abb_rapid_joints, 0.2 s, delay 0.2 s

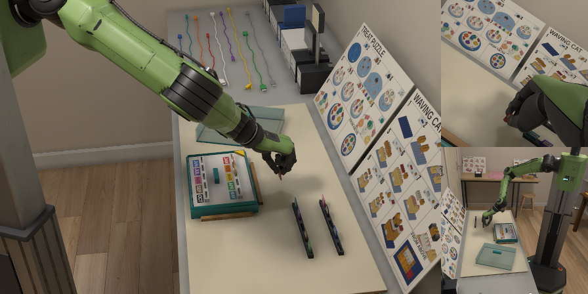R joints -42 64 98 -48 111, 295 -564 904, 12 -7 -99, 48 -87 12, 0, tips 15 39 124, 24 51 126, 6 52 125, -11 43 55. Torso joints 859. Base. Camera -890 -872 1789, 77 31 -55, 34 -94 -5
MoveAbsJ [-41.7,64.0,97.7,-47.7,110.9], vmax, fine, tool0;
g_MoveTo 0.0;
Set_thumb [14.6,38.8,124.0];
Set_index [24.3,51.4,125.8];
Set_middle [6.0,52.1,125.5];
Set_ring [-10.8,42.8,55.4];
Set_torso [858.8];
Set_base [0.0,0.0,0.0];

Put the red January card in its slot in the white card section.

MoveAbsJ [-31.5,53.7,110.3,-66.0,99.0], vmax, fine, tool0;
Set_thumb [15.7,47.1,121.2];
Set_index [22.9,47.0,124.2];
Set_middle [5.9,48.0,123.2];
Set_ring [-10.8,42.8,55.3];
